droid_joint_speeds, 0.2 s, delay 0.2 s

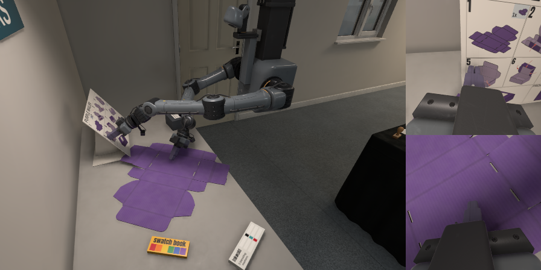R joints 69 7 -84 83 -47 -42 105, 561 154 21, 53 39 -75, 60 -80 1, 0. L joints 89 9 -99 45 -31 -20 111, 849 72 152, 82 -12 -55, -15 -99 -1, 1. Torso joints 299. Base. Camera 660 1065 760, -24 -80 -55, -96 27 2

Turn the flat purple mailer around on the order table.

[0.00, 0.00, 0.00, 0.00, 0.00, 0.00, 0.00, 1.00, 0.00, -0.02, 0.00, -0.03, 0.00, 0.01, -0.01, 0.95, 0.000, 0.000, 0.000, 0.00]
